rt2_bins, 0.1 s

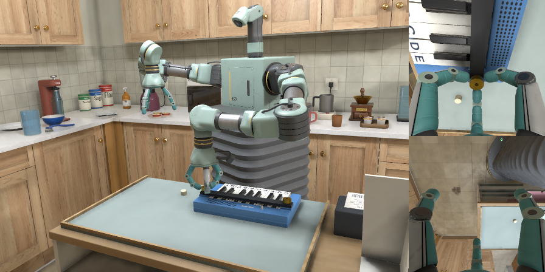R 374 -253 277, 0 0 -100, 0 100 0, 142, tips 0 -82 147, 71 41 147, -71 41 147. L 437 216 63, 0 0 -100, 43 90 0, 31, tips 0 23 132, 20 -12 132, -20 -11 132. Base. Camera 1024 1130 505, -53 -82 -23, -83 55 -4

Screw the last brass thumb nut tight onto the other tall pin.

0 128 128 128 128 128 128 0 128 128 128 128 128 128 128 128 128 129 128 128 128 128 170 215 128 128 128 127 128 128 129 128 128 128 128 128
